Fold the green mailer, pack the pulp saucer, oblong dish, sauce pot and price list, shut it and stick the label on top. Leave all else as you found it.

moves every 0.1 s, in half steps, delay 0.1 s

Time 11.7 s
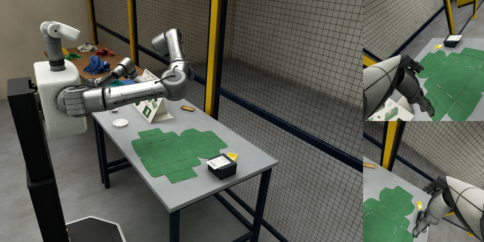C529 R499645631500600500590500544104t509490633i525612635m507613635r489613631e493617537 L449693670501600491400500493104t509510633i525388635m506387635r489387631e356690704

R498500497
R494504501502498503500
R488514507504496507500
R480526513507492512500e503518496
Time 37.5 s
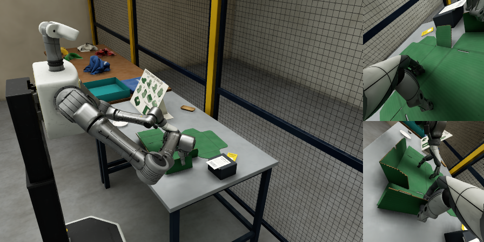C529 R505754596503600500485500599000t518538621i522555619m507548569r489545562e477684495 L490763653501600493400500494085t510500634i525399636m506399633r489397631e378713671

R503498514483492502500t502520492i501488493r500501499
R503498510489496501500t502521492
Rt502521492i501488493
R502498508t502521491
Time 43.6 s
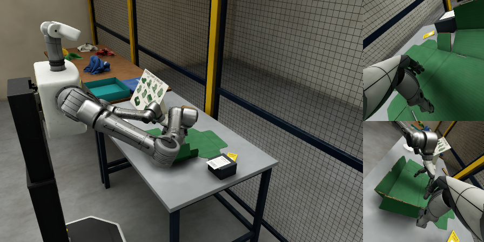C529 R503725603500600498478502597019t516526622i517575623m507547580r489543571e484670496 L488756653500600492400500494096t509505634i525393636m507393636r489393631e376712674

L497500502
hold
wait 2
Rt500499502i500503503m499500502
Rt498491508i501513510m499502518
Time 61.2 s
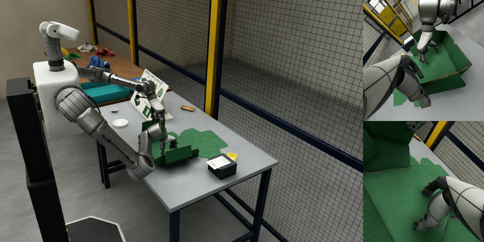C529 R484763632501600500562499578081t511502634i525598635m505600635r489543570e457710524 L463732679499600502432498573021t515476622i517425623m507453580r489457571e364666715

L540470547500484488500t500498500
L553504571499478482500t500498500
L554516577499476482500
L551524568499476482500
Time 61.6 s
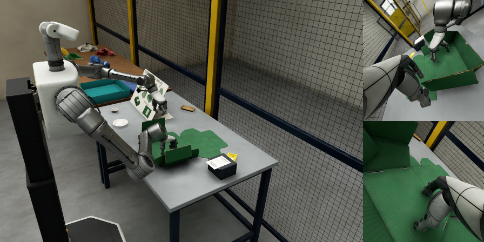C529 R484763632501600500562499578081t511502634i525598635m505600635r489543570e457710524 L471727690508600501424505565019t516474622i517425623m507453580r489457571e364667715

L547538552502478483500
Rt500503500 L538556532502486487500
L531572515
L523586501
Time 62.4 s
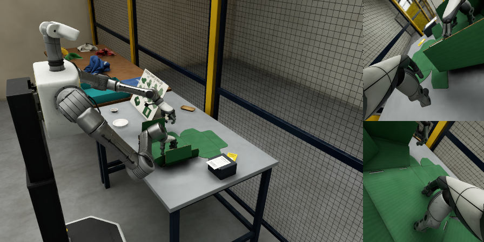C529 R484763632501600501562499578081t511502633i525598635m505600635r489543570e456710524 L484756699517598502417513554019t516474622i517425623m507453580r489457571e374684703

L503536494
Rt500502501
hold
hold
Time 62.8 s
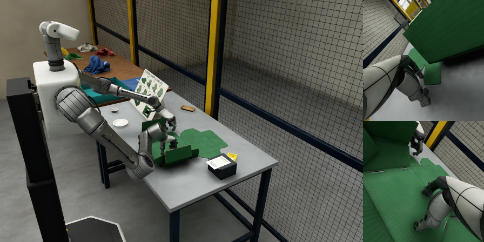C529 R484763632501600501562499578081t511502633i525598635m505600635r489543570e456710524 L485763699517598503417513554019t516474622i517425623m507453580r489457571e375686701

hold
hold
L500500496
hold
hold
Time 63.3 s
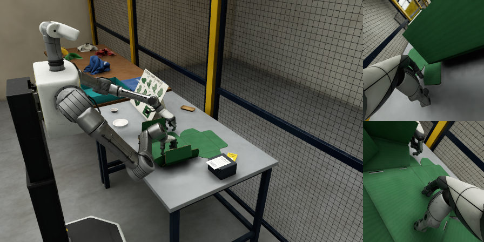C529 R484763632501600500562499578081t511502634i525598635m505600635r489543570e457710524 L485763698517598503417513554019t516474622i517425623m507453580r489457571e375686701

Rr500500501
L508498498500502500500
L514500497500504500500
L512514493500504500500
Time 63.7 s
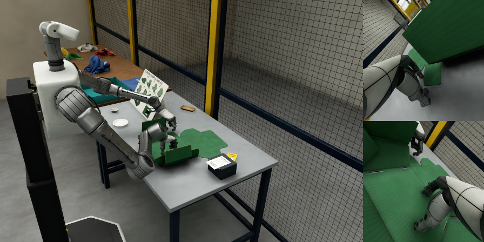C529 R484763632501600500562499578081t511502634i525598635m505600635r489543571e457710524 L486763698518598503418513556019t516474622i517425623m507453580r489457571e377686701

L507528492
L507522484
L511506478
L508498482
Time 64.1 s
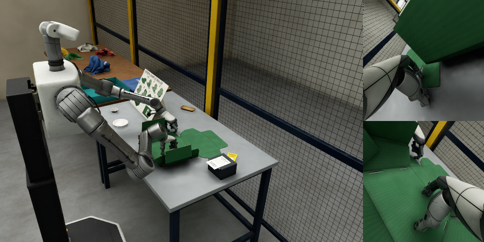C529 R484763632501600500562499578081t511502634i525598635m505600635r489543571e457710524 L488766696518598503418513556018t516473621i517425623m507453580r489457571e380688698

L502490495499500498500
L493490508t500499501
L488496520499500498500t500498500
L490508515
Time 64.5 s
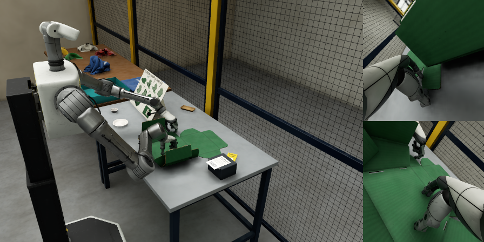C529 R484763632501600500562499578081t511502634i525598635m505600635r489543571e456710524 L487765697518598502419514556019t516474623i517425623m507453580r489457571e378687699

Rr500500499 L497514504
L504512491
L507508484
L508508482
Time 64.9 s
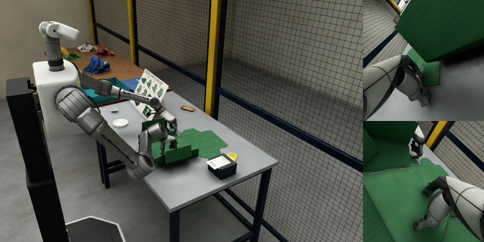C529 R484763632501600500562499578081t511502634i525598635m505600635r489543570e457710524 L487766697519598502419514556018t516473621i517425623m507453580r489457571e379688698

L507506484499500498500t500501501
L503496489498500497500
L501486493496500493500t500501502
L500476496491500487500
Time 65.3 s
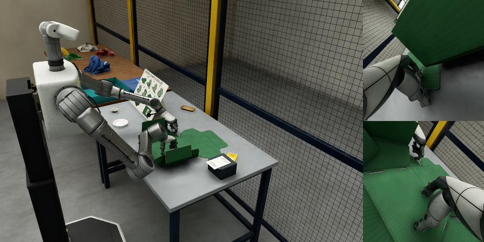C529 R484763632501600500562499578081t511502634i525598635m505599635r489543570e457710524 L488765695521598501419517556020t515475623i517425623m507453580r489457571e378689698

L498466497488500482500
L501460493489500483500t500498500
L504458486491500487500t500498499i500502500
R495530491 L511464478t500496499i500501500e496492509
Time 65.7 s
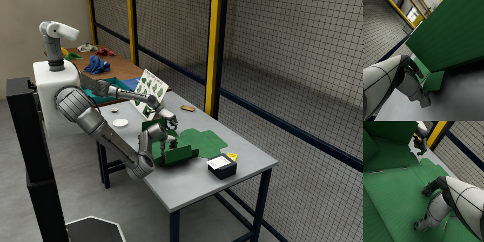C529 R484763632501600500562499578081t511502634i525598635m505600635r489543570e457710524 L489757693532595493422530554021t515476623i517425623m507453580r489457571e373689700

L513474470t501491497i501505498m500500499r500500499e504490507
L516480466t502485496i502511496m500500496r500500497e508492502
L515486462t502484496i502511496r500500497
L516494459502500503500t501486498m500500497r500500497
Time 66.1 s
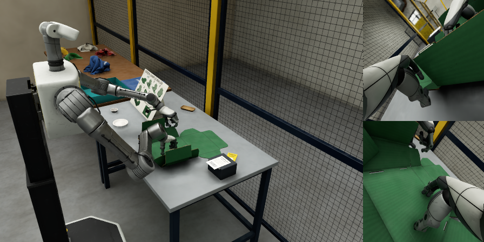C529 R483763632502600500562499578082t510500634i525598635m505598635r489543570e457710524 L491751689533594493422531554009t517469620i519435620m507453576r489457569e373687702

Rt500505500 L519504460506502506500t500490500i500503500m500500497r500500497
Rt500506500i500499500m501499500r500500499 L520504471515504510500t500493500i500503501m500500497r500500497
Rr500501498 L518506474522506515500t500493499i501505500m500500497r500500497
Rt500505501 L519506476526508518500t500492498i501507498m500500497r500499497
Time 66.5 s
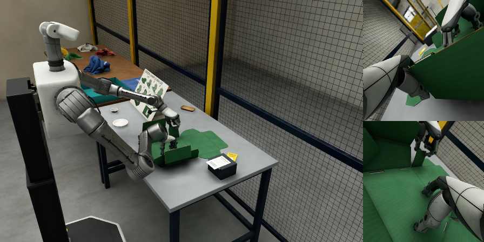C529 R483763632501600501562499578082t510501633i525599635m506599634r489544569e456711524 L495752682525597501422520559000t518458620i520440620m507453573r489457565e379686700

Ri500499500m501499501 L518506479529508518500t500492498i501507498
Rt500504501r500500501 L516508484529508518500t500490498i501507498r500498499
Rm501500501 L515508490528508517500t500489497i501507498
Rr500499501 L514508492521508513500t501487496i501508497
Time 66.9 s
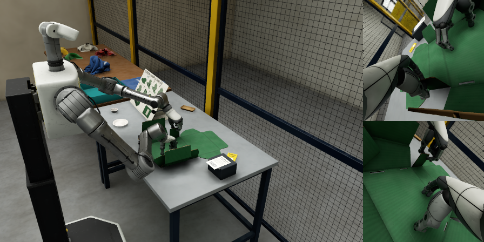C529 R483763632501600501562499578082t510501634i525599635m506599635r489544569e457710524 L497753679514597519425498566000t518459621i520442620m507453571r489455563e389683697

Rt500503500 L510506497516506509500t501486495i501509497r500500499
Rr500500501 L507506501t502484494i502509496m500499499
Ri500500501 Lt502483493i502510495
Rr500500501 Lt502482493i502511495
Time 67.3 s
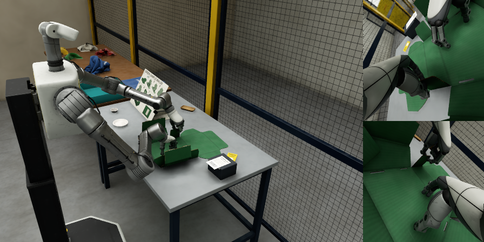C529 R483763632501600501562499578082t511501633i525598635m506599635r489544570e457710524 L498753678510596526427490567000t518458621i521443620m507452570r489455562e392682696

Lt502482492i501512494m500500499r500499499
L502504503501500502500t502481492
Ri500500499 L494498494501504502500t502481491i499514492
L481492483499506503500t503481491m500500499r500500499
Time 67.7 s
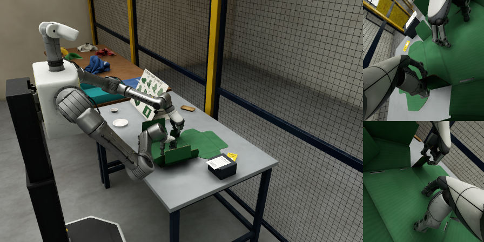C529 R483763632501600501562498578082t510500633i525598636m506599635r489544570e456711524 L498753678510596527428489568000t519456621i526444621m507452569r489454561e392682696

Rt500504501r500500499 L470486478499508503500
Ri500501500 L461482476499508503500t503481491i500515491
L454486475497508504500
L450492471497508504500
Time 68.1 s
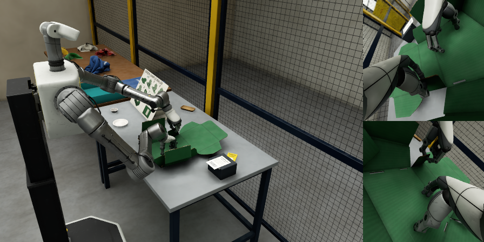C529 R483763632501600501562499578082t510499633i526597635m506598635r489544569e457711524 L491750674510596526432488572000t518457622i520442622m507452568r489454560e387681700

Rr500500501 L448498472497508504500
Rt501505501 L447506470498508505500
L448516472498510505500
L453524473498510505500
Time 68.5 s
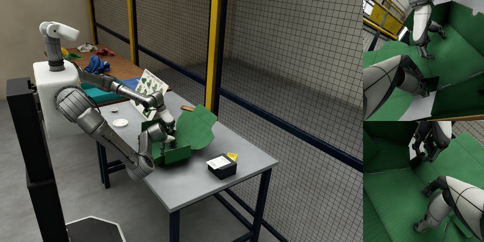C529 R483763632501600501562499579082t510499633i526598635m506598635r489544570e457711524 L480750669510596525437487576000t519456622i520442622m507452568r489454560e380681703

L461528478498508505500
L469532481497506504500
L482532487497504504500
L490532494
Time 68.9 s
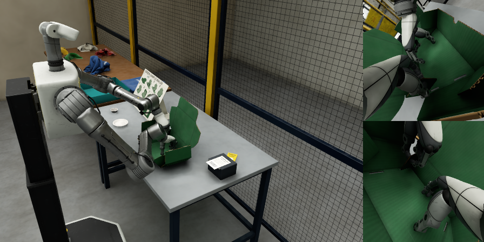C529 R483763632501600501562499579082t510500634i526598635m506598635r489544570e457710524 L474754665509597524440486579000t519457621i520442622m507452568r489454560e377683703

L495532498
L497536502
Rt500504500r500500499 L498538505
L501536506t502481492
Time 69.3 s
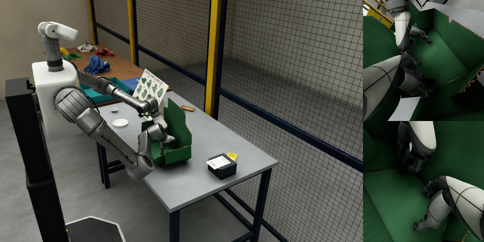C529 R483763632501600501562499579082t510501634i525599635m506599635r489544570e457710524 L473758664509597524440486579000t518458621i520443620m507452568r489454560e376685702

L500534504t502480492
L498530505t502480492
Lt502479491
Lt502479491m500500502
R501522493t500503501 Lt502479491
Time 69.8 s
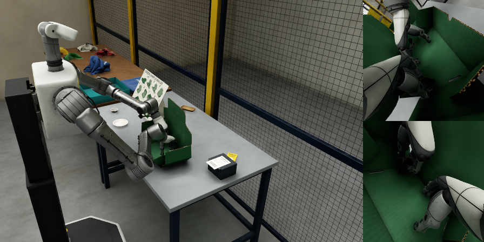C529 R483763632501600501562499579082t511501633i525599635m507599635r489544569e457710524 L473759664509597524440486579000t518459621i520444619m507451565r489454560e376686701

R498488485r500500501 Lt502479491
R496446477e515488469 Lt502479492
R498410476t500499500r500500502e528476468 Lt502479492
R495402475t500497500i500502500m500502500e529474475 Lt502479491
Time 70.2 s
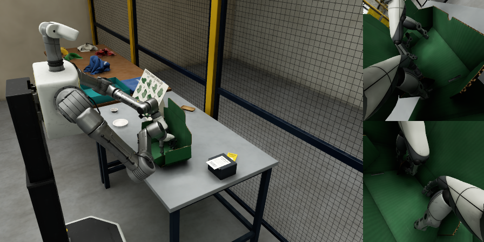C529 R482753628502600502562497578079t511504634i525599635m507599635r489544570e459708519 L473759664509597524440486579000t518460621i520445619m507451564r489454560e376686701

R492416470503506496500t499494499i500506500m500506500e516486475 Lt502479491
R491430466503514494500t499491499i500508500m500509500 Lt502479491
R487450459506522490500t498490499i500509500m500510500 Lt502478491i502513494
R482466455508528486500t499492500i500504501m500508500 Lt502478491
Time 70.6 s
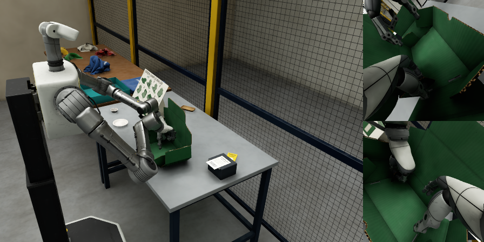C529 R480738621507600505569491572098t509494633i526608635m507608636r489544571e459708513 L473759665509597524440486579000t518460621i520445619m507451564r489454560e376686702

R480476452509530484500i500503500 Lt502478492
R479480450509530484500i500503500 Lt502479492i502513493
R479482450509532484500 Lt502479492
R480482452509532484500e457524480 Lt502479491
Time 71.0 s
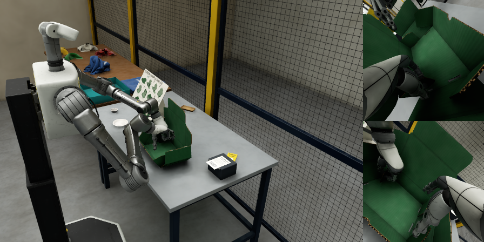C529 R476733611520597510581478554104t509490633i526612635m507613635r489544571e449715507 L473759664509597524440486579000t518460621i520445620m507451564r489454560e376686701

R480482452509532484500 Lt502478491
R482482451509532484500 Lt502478491
R487484448509532484500 Lt502478491
R497486445509530484500 Lt502478491
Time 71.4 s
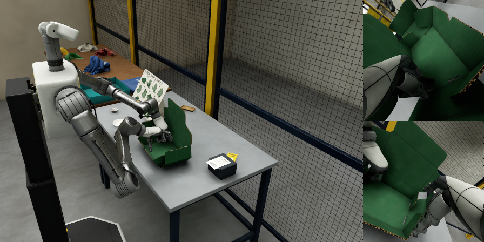C529 R473729600534593512588464532104t509490633i525611635m507613635r489544571e440719503 L473759665509597524440486579000t518460621i520445620m507451564r489454560e376686701

R517494436504518491500e487498452 Lt502479491
R536504430501508497500e506480428 Lt502479491
R545520432e508472420 Lt502478491
R540538444e499474428 Lt502478491
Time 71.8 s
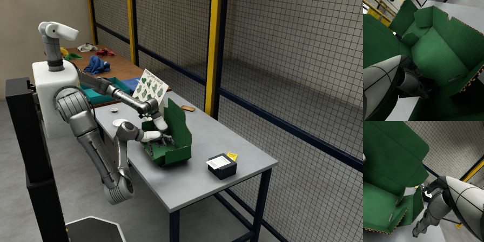C529 R479730586539591511589460523104t509490633i525611635m507613635r489544571e438717490 L473759665509597524440486579000t518460621i520445620m507451564r489454560e376686701

R524566469e488488454 Lt502478491
R503584498498502497500e476508486 Lt502478491
R479564537501508486500e465532540 Lt502478491
R463530569504516475500e458548585 Lt502478491
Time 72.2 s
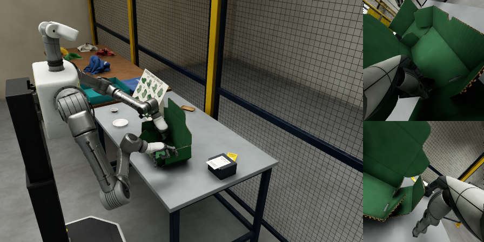C529 R481744585543590510587456521104t509490633i525611635m507613635r489544571e434718488 L473759664509597524440486579000t518460621i520445620m507451564r489454560e376686701

R453514585507520467500e456548611 Lt502478491
R455510584506518469500t500502501i500499500m500498500e463538610 Lt502478491
R476502559500504484500t500505501i500499500m500499500e486516565 Lt502478491
R500496532495490498500t500510502i500498500m500497500r500500498e512498518 Lt502478491
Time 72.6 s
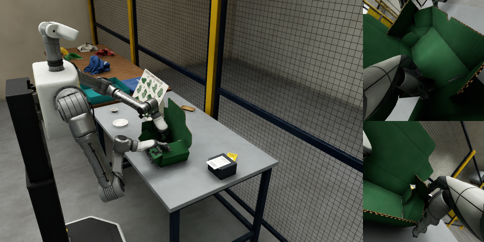C529 R473745601561579506579439510103t509491633i525609636m507611635r489544571e427726507 L473759665509597524440486579000t518460621i520445620m507451564r489454560e376686701

R514492517494482506500t500515503i501498501m500494501r500500497 Lt502478491
R517492514495480507500t499509502i501502500m500496501r500500497 Lt502478491
R512494514494484506500t498502500m500499500r500500497 Lt502478491
R509496511493488504500t497498500i501500500 Lt502478491
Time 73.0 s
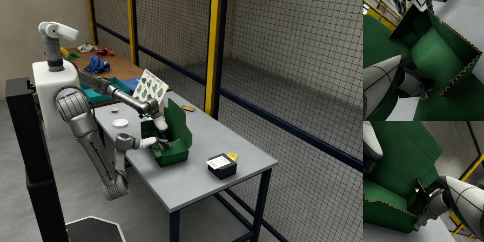C529 R476744604557582510579443523091t510500636i525607637m507607636r489544568e432723506 L473759665509597524440486579000t518460621i520445620m507451564r489454560e376686701

R506500510493488504500t497499499 Lt502478491
R506502510493490504500t498502500 Lt502478491
R507502508490492506500t498504500 Lt502478491
R507504508489494509500t498505500m500499500r500500501 Lt502478491
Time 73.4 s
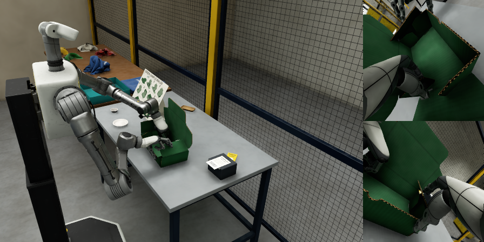C529 R477744606554584509578447532094t510496635i525606637m507608636r489544567e435722506 L473759665509597524440486579000t518460621i520445620m507451564r489454560e376686701

R507506508487494509500t497505500 Lt502478491
R507506508485494510500t500506501 Lt502478491
R508508507482500517500t500507501i500499500m500498500r500501500e515496526 Lt502478491
R508512507479506521500t500508501m500497500r500501499e512498539 Lt502478491
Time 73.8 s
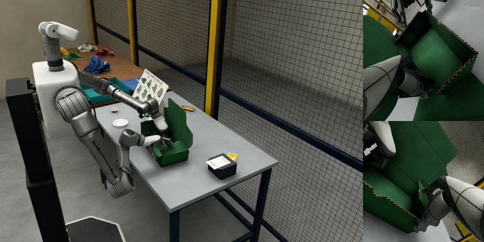C529 R478746607546589501581457539091t510499635i525605637m507607636r489544568e438721509 L473759665509597524440486579000t518460621i520445620m507451564r489454560e376686701

R507512505479508523500t500508501i500499500 Lt502478491
R506510503481506524500t500509501i501500500m500497500r500500499 Lt502478491
R505510502483506523500t499509500i500499500m500497500r500500499 Lt502478491
R506512499485506522500t499508500i500498500m500497500r500500498 Lt502479491
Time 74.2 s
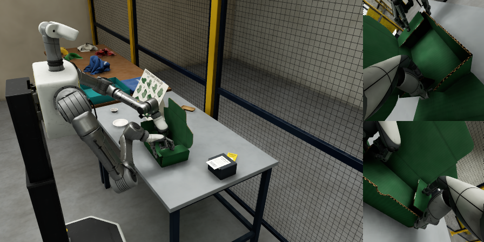C529 R478747607532594488588476540081t511506636i525603638m507603636r489545566e439721517 L473759665509597524440486579000t518460621i520445620m507451564r489454560e376686701

R505512497488504516500t499509500i500497500m500497500 Lt502479491
R504512495t499509499i500496499m500495500 Lt502479491
Rt499510499i500495499m500494500 Lt502478491
Rt499511499i499494499r500501499 Lt502478491
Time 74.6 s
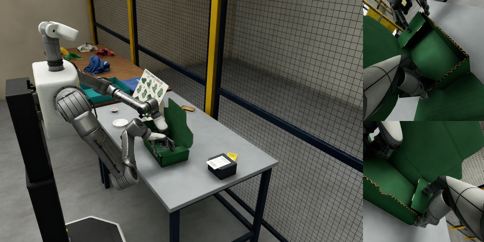C529 R478747608527595484590482541075t512510635i526601637m507602635r489545565e439721519 L473759665509597524440486579000t518460621i520445620m507451564r489454560e376686701

Rt500515498i499491499m500490500 Lt502484494i502510495m500500503
Rt500517498i499490500m499488500 L497520502t501494498i501503498m500500501
Rt500518498i500488500m499486500r500500499 L497516502t500501500i500499500
Rt501519496i500485499m499483499 L495512503
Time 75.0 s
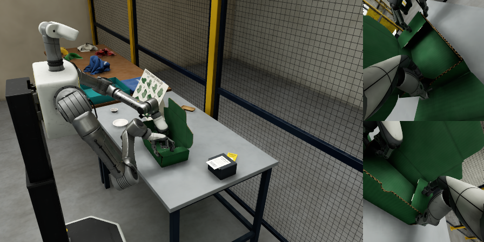C529 R479747608527595484590482541065t513517634i525597636m507599635r489546564e440721519 L473760665509597524441486579000t518461621i521446619m507451563r489454560e376686701

Rt501520496i500484499m500483499r500500498 L495506503m500500501
Rt501520496i499485499m500484499r500501498 L497502502t500499500i500498501
Rt501515498i499489500m500490500r500501498 L498490501t500502500i499495501m500501502r500500501
Rt500509499i499493500m500494501 L496452497t499507500i498490502m500501505r500501504
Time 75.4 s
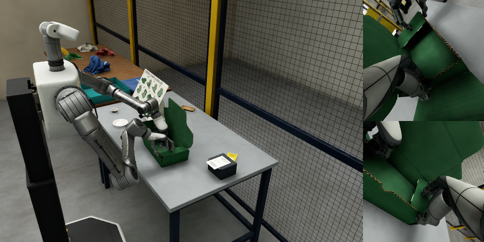C529 R478747608527595484589481540055t513518634i525590635m507589634r489546561e439721519 L473759665508597524441486579000t518463622i520442620m507451564r489454561e376685702

Rt500506499i500496500m500498501r500500499 L494410490t498513500i498486502m500502510r500502507
Rt500504500i500498500m500499501 L488390482t498513500i498488502m500501507r500502507
Rt500502500i500499500m500500501r500500501 L482388476t499508500m500502508r500501505
Rt500501500m500501501r500499503 L480390472t500500501i499497501m500500507r500501504e499446528
